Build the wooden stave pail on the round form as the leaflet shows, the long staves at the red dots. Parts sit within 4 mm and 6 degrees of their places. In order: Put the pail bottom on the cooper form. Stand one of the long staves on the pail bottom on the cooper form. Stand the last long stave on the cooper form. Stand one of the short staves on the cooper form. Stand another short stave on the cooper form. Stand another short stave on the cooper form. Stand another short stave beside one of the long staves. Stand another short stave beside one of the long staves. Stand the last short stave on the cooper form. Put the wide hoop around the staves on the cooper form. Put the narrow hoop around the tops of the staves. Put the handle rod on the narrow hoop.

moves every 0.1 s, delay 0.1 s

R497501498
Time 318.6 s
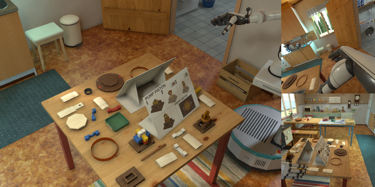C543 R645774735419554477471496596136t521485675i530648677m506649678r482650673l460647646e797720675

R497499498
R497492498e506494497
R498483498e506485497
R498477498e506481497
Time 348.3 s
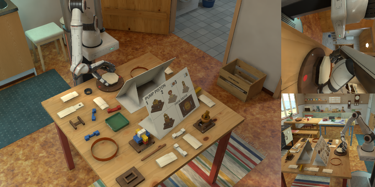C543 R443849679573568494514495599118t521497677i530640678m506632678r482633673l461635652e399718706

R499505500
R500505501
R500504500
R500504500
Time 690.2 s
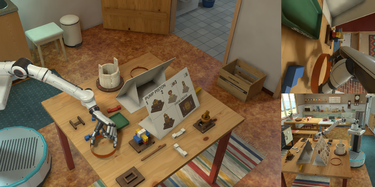C543 R448849526489564424599499485078t525497677i522631680m509561605r486557594l470556585e329763597

Ri499528490
Ri499530489
Ri499532488
Ri499535487
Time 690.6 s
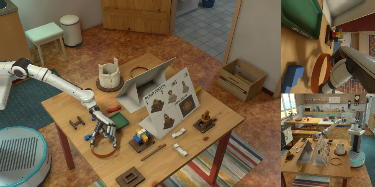C543 R448849526489564424599499485078t524498677i522632681m509561605r486557594l470556585e329763597

Ri499537485
Ri499540484
Ri500541482
Ri500542481
Ri500542481
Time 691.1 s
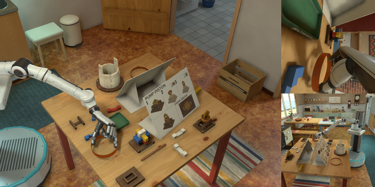C543 R448849526489564424599499485076t524502678i522637680m509561605r486557594l470556585e329763597

Rt499467490i500541480
Rt499466490i500542479
Rt499465490i500543479
Rt501463490i500543478
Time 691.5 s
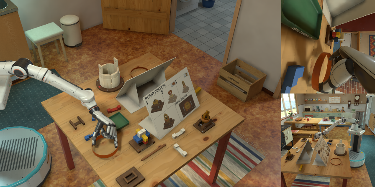C543 R448849526489564424599499485074t524506678i522640679m509561605r486557594l470556585e329763597

Rt500462490
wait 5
Rt500460490
hold
Rt500460489
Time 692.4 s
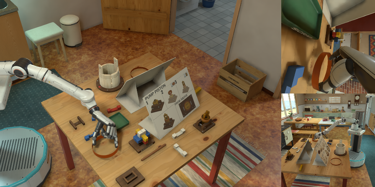C543 R448849526489564424599500485073t523507679i522642678m509561605r486557594l470556585e329763597

Rt500459488
hold
Rt499458488
R500495502t499457488
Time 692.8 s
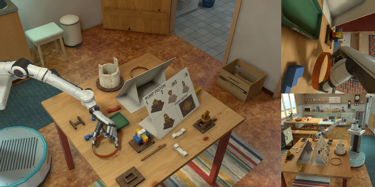C543 R448849526489564424599500485073t524507679i522642678m509561605r486557594l470556585e329763597

R502490506501501498500t499457487
R505481512502501496500t500457487
R509471519504502495500t500456486
R513460526505503493500
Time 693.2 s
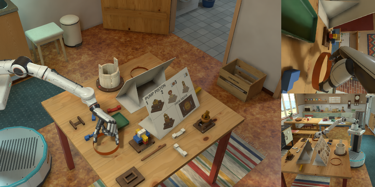C543 R450844529490566426599496484073t523507679i522641678m509561605r486557594l470556585e328761598

R515452533506503491500
R516448537507503490500
R517445538507503489500
R516446537506503489500
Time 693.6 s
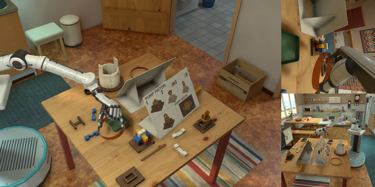C543 R458823544497574433596484478074t523507679i522641678m509561605r486557594l470556585e327753603

R516446537506502488500i499541479
R515446536507502487500
R514446535508502487500
R514449533507502487500t500457487
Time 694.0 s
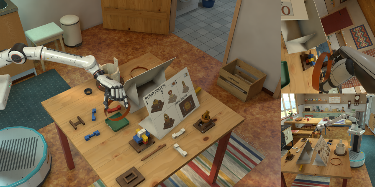C543 R466800561510580441591469472074t522506679i521641678m509561605r486557594l470556585e325746610

R511458529507502488500
R508467523506501490500
R505476515504501492500i500542479
R503486509503500495500t500458488
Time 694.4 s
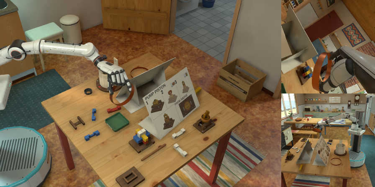C543 R471783573522583448584457467074t522506679i521641678m509561605r486557594l470556585e323743614

R501494503i501542479
R499497500
Rt500459488i500541481
Ri500538484
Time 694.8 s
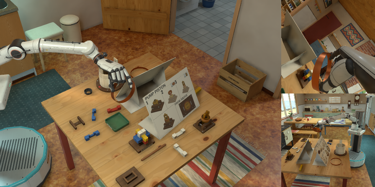C543 R472782575524583450583455466074t523506679i522640677m509561605r486557594l470556585e323742615

Ri500536485
B500503495
Ri499535485 B500509487
Ri499534486 B500516477
Ri499533486 B500522469
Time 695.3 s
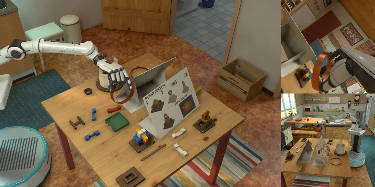C543 R471782571523583449582455464074t523506679i523640678m509561605r486557594l470556585e323742615

Ri498533486 B500529460
Ri499534485 B501534452
Ri499535484 B502538445
Ri500536483 B502542438
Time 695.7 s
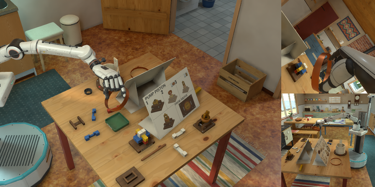C543 R463782555517583447577455455075t523504679i521639679m509561605r486557594l470556585e321742616

Ri500537483 B502547432
Ri500538482 B501551428
R493490511499500499500i500539481 B501553426
Ri499540480 B502555421
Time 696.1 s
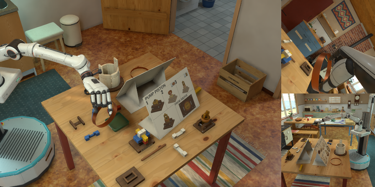C543 R447783527506583445567456440075t523505679i522639679m509561605r486557594l470556585e318740617

R498502503i499541480 B503555421
Ri500542479 B504555420
Ri500543478 B505555420
B504553423
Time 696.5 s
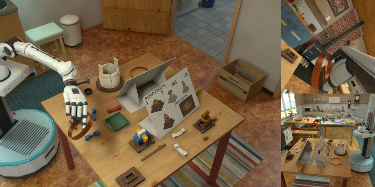C543 R418782503492583445550456425074t523505679i521639679m509561605r486557594l470556585e315740621

Ri500543478 B503551425
R498500504 B502547431
B502544436
R496500504t500459487 B501542440
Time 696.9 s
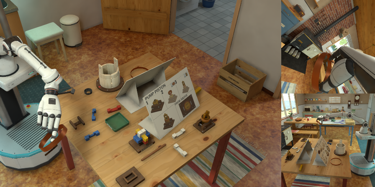C543 R388781486480583448532455416074t522505679i521640679m509561605r486557594l470556585e314739624

B500536448
R490496504 B500530455
R497501505500500500500i501542478 B500524464
Rt501459488 B501519473
